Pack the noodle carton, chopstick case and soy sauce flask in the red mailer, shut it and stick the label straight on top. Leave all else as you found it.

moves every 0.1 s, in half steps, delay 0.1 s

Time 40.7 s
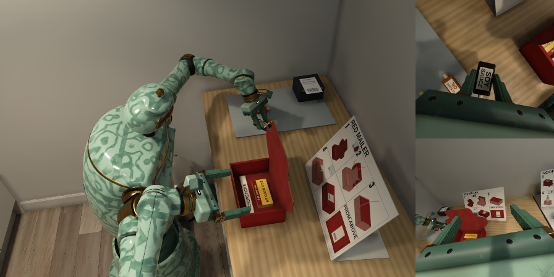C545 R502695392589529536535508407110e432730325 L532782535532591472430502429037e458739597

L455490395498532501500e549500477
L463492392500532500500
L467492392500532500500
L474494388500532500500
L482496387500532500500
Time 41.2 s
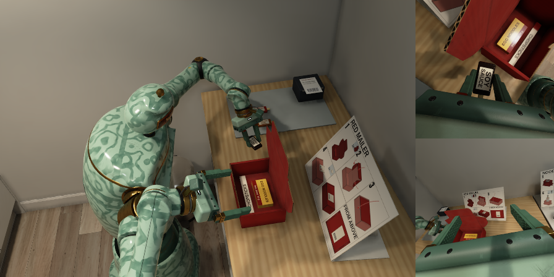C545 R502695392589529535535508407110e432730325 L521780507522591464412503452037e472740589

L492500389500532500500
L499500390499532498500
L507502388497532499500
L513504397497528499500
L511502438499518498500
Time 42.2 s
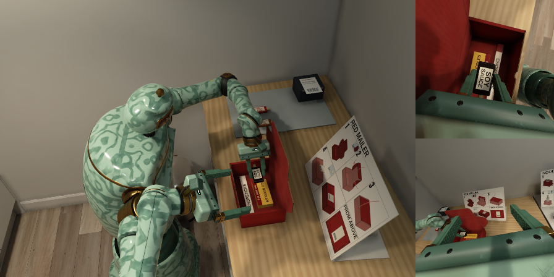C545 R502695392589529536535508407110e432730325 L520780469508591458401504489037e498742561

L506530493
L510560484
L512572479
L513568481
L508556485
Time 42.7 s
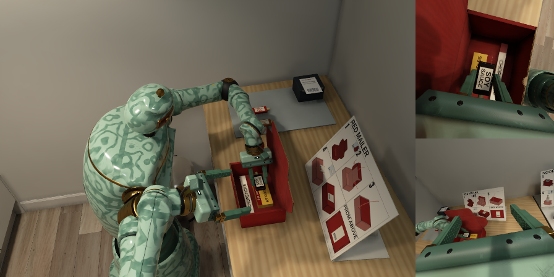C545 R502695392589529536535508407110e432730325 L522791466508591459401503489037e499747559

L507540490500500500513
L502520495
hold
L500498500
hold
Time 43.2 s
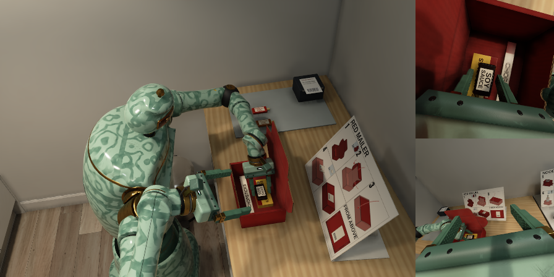C545 R502695392589529536535508407110e432730325 L524800463508591459401503489050e499752556

hold
hold
R525520515503486496500 L492462515
R552540531505470496500 L483424530
R563552539506464495500 L480408538496500500500
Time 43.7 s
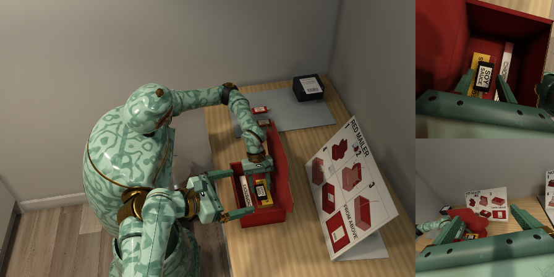C545 R505698395587527542542508409110e436733325 L523794466508591458401504489050e499751557

R556554540506466493500 L476410538491500500510
R551554542507466492500 L466412540481500498500
R548554542508466494500 L462416542471502498507
R548558542506464495500 L464414546464502499500
R546558542506464493500 L467416548463502497508
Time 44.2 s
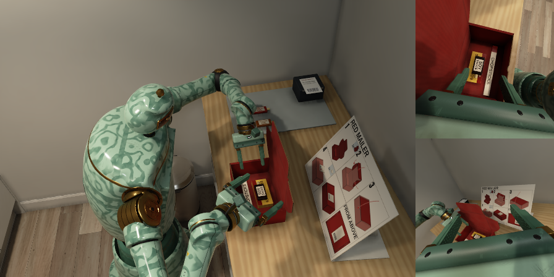C545 R522715406567519572572510431110e453761334 L515769478510580441401503488067e487744576

R544558541506466493500 L475418551463502497500
R544558541506466493500 L487418557463502497509
R544560541506466495500 L503422563462502498500
R541560540506466495500 L519432564461502496508
R540560539506466493500 L542452562461502496500
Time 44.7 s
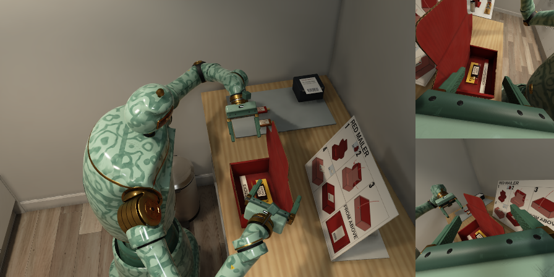C545 R533730417544512589589509455110e460772343 L513750491511558420401502488093e470744590

R542560538507466492500 L562470557462500498508
R543560540506466493500 L577494546462500498500
R543562540506466493500 L584516533461500496508
R541560536506466493500 L584534518463500495500
R543560535506466493500 L578548506463500495500
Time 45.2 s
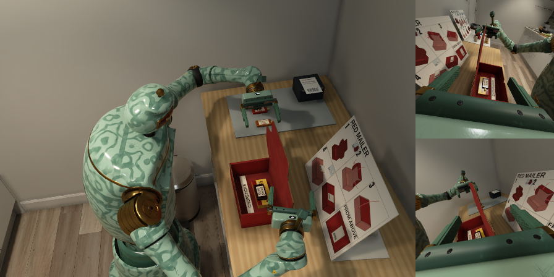C545 R546749429510503599599504490110e476777359 L534749504512524404401500488108e466754590

R543560535506466493500 L571558496463500495500
R542556533506470495500 L561560489465500496500
R527534520503482496500 L535540490478500499500
L511514495
hold
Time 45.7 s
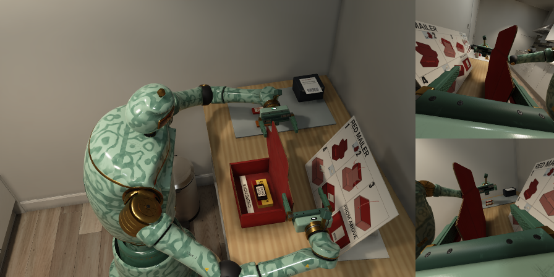C545 R554760435488499599599500512110e489771371 L546760502511500401401499489108e472768580

hold
R504506527 L509502472500498500500
R503508554500500500500 L513502448e523506478
R492506550 L501500451e516504486
R480502527 L485500472
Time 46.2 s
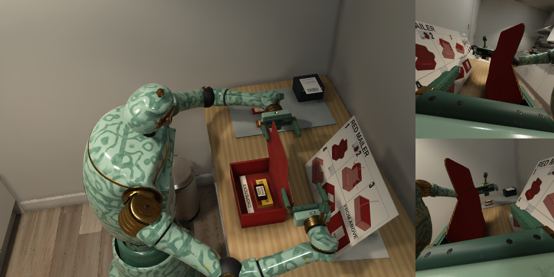C545 R554761442488500599599500512110e490772374 L548760495512500401401500488108e474769578

R471500514 L474498481
R468498506 L471498485
R467500505e478524495 L469500486
R464500508 L466500485
R460500514 L466500479
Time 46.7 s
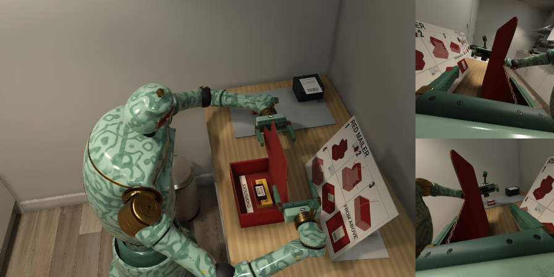C545 R547762445488500599599500512110e485778373 L541760491512500401401500488108e471770579

R458498520 L465500472
R460498528 L467500462
R462498533500504500490 L472500458500496500492
R469500539500506500500 L481500454500492500500
R477500541502508499500 L490500454500490500500
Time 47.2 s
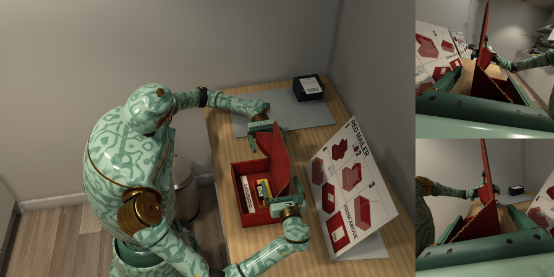C545 R536761452490500600600500510100e478785372 L532760481515501401401500485100e468771580

R487500544502510499500 L497500455499490498500
R494500538500510500500 L502498462499492498500
R498498523500506500500 L503498479500494500500
hold
L499498498
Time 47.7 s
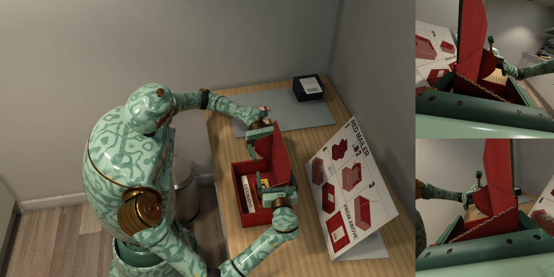C545 R534761460496500600600500504100e476788375 L532760474521500402402500479100e471772578

R498500501500500500460 L499498498500500500488
hold
hold
hold
R497500499501500497500 L496500500499500498500
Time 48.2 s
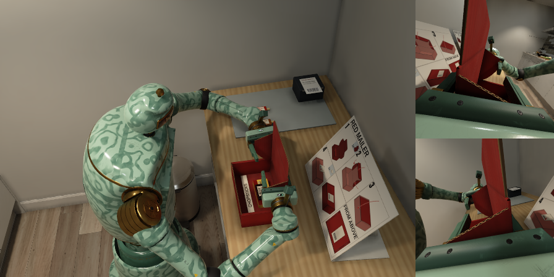C545 R534762460496500600600500504065e476789375 L532760474521500402402500479088e471772578

R486504498502500486494 L486504498502500486500
R472508497504500471500 L474510497504500471500
R465512496505500464500 L467512496504500465500
R465514496505500464500 L467514496503500463500
R467516496505500464500 L469516495505500463500
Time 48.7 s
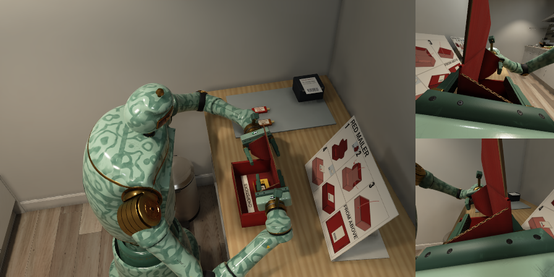C545 R528764459497498600597475503065e470792373 L526763473520498402405524480088e465776579

R467518496506500466500 L469518495505500464500
R470520497505498464500 L471520494505500464500
R471522498506498466500 L471520496504500465500
R472522497506500466500 L474524497504500465500
R474524497507500468500e471520505 L475524498504500467500
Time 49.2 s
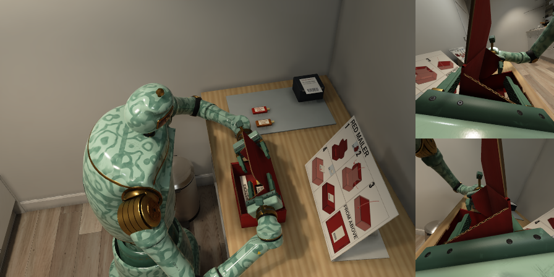C545 R521769458495496600585447502065e464795372 L519768472520495402417552481088e460781578

R484514499504498480500 L479516512506506480500
R494506501 L486512526508510494490
L497514530507510501500
L505518524505508502500
L506512513
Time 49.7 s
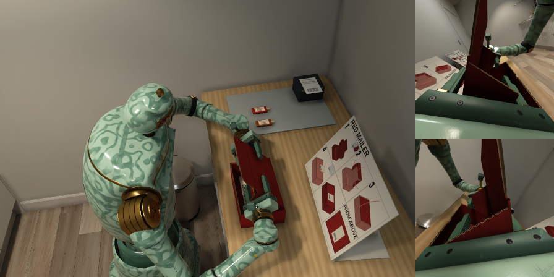C545 R518771458494495600578437501065e460798372 L516773478513499401423563490078e455782580

hold
hold
L500500500502500499483
hold
hold
hold
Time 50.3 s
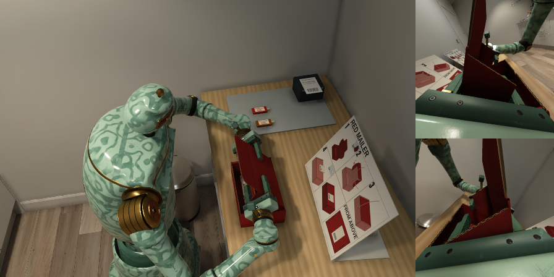C545 R519771458494495600578437501065e460798372 L516774478512500401423563491069e455782580

hold
L499498498500500500490
hold
hold
R500500500500500500500
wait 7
R500500500500500500531
hold
hold
hold
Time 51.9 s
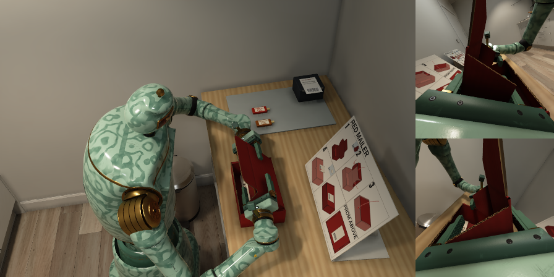C545 R519772458494495600578437502096e460798372 L516774478512500401422562491069e455782580

hold
R495490476503500501500
R489480439
R482476414
R481476407500500500497
R486472414496500500500
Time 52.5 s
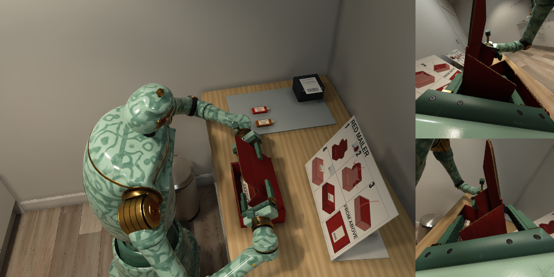C545 R517768447495494600578437501096e457796365 L516774478512500401422562491069e455782580

R495466427488502503496
R508458450479506508500
R519454475474508510496
R528452494469510510500
R529454500468512511495
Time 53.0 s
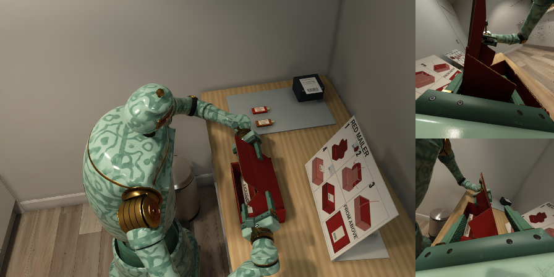C545 R517759430499508600581442506085e457785351 L516774478512500401422562491069e455782580

R529452504468512511500e557440489
R526454508468512511495e561440498
R526458517468510511500e563436503
R524460524469510510496
R520466533469512510500
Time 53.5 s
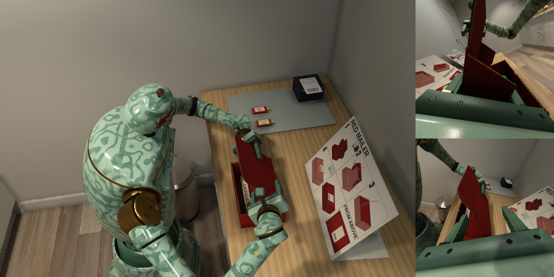C545 R525747432506538592588454514075e473768349 L516774478512500401422562491069e455782580

R512474541468512511500
R507482548468512511500
R501490550469512510500
R496498553469510510500
R490502553468510511500
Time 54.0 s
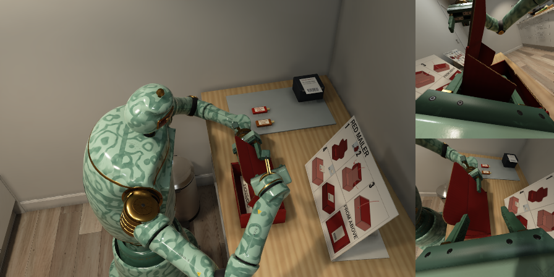C545 R528741444509564576593468516071e489751357 L516774478512500401422562491069e455782580

R485506553468510511500
R482508551468512511500
R479512550469512510500
R475512549469510510500
R481508535477508507500
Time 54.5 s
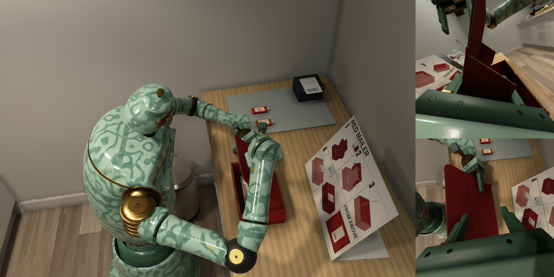C545 R525743458507585553598483514071e500735371 L516774478512500401422562491069e455782580

R490502516488504503500
hold
hold
hold
hold
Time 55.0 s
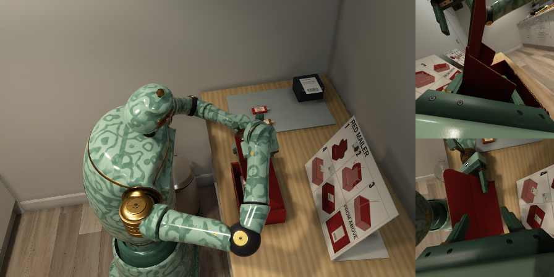C545 R522744463506590543599488512071e502730378 L516774478512500401422562491069e455782580

hold
R497498499
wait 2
R496500500
R482508495500502500500
R469516490500504500500
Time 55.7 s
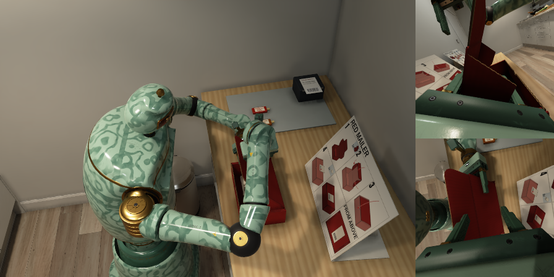C545 R521744463506590543599488512071e502730378 L516774478512500401422562491069e455782580

R464526490e496530486 L498498501
R469534495
R474540497
R481546498
R490550498
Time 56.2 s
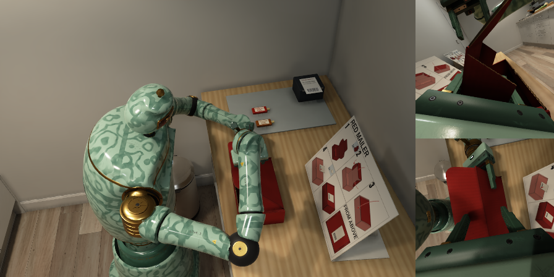C545 R514753461507590544599488509070e501738374 L516774478512500401424564491069e455782580

R497550499
R506548499498498501497
R516546501498500501470
R528536503500500500500
R529528502
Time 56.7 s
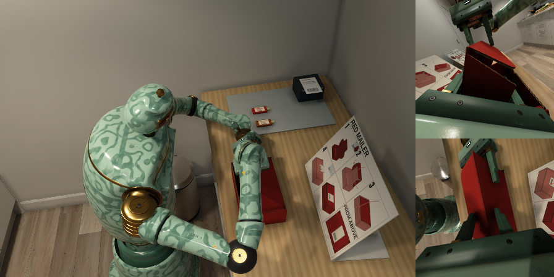C545 R516762461507590544599488510042e500744373 L517774478513500401424564490069e455782580

R522520501
R510510502
hold
R501502502499500498493
hold
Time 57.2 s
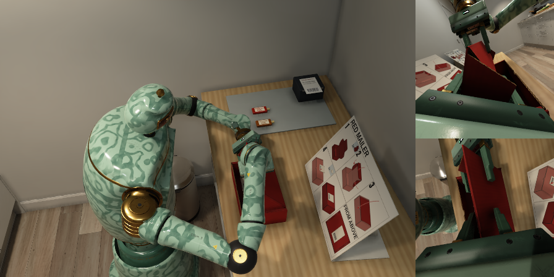C545 R519766461506590543599489510041e499745373 L517774478513500401423563490069e455782580

hold
hold
L497498499500500500519
hold
hold
L500500500
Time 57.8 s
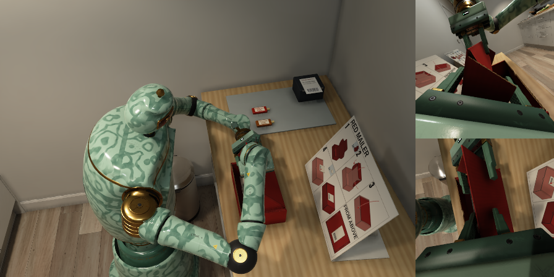C545 R520766461507590543599488510036e500745373 L516774478513500401423563490088e455782580

L498498505
R497502499 L485488538
R496504500 L470476573
R491508500501500497500 L465470591502500499500
R488512499501500493494 L474474591504496498491
R484522499501500484500 L502486581508486494500
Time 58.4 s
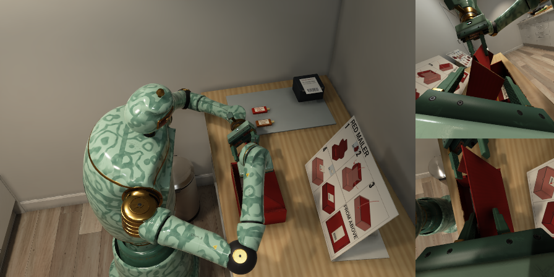C545 R519766461508589544599486510036e499746372 L511769494514501401423563490088e443772591

R479530499502500477500 L530500570514476491492
R477536498503500472500e483532482 L549506563516470492500
R479538497502500471500 L553508561516468492492
R481540498503500472500 L552510560516468492500
R481538498502500475500 L549510557516470492500
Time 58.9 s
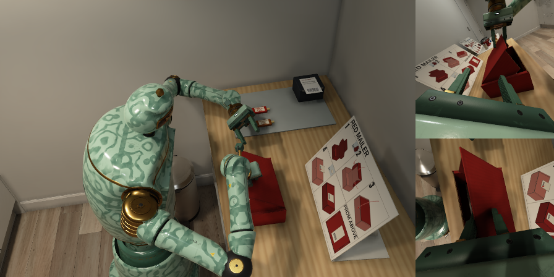C545 R514774461530584546592461509033e494753367 L521770512537512408431570481064e436762597

R488526499502500486500 L532506536511480495500
hold
hold
hold
hold
hold
